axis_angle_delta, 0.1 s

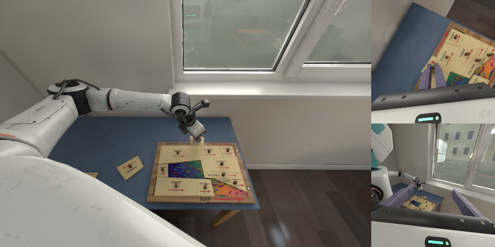R 254 -394 523, 58 80 -13, 80 -59 -8, 128. L 509 153 92, 30 -16 -94, -47 -88 0, 11. Base. Head 26 46. Camera 142 35 587, 62 31 -72, 44 -90 0

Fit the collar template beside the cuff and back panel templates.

right position: 0.0 0.0 0.0
left position: -1.6 0.4 0.0; rotation: -0.01 0.02 -1.00 9.5; gripper: 0.0
base: 0.0 0.0 0.0
head: -0.2 -0.2
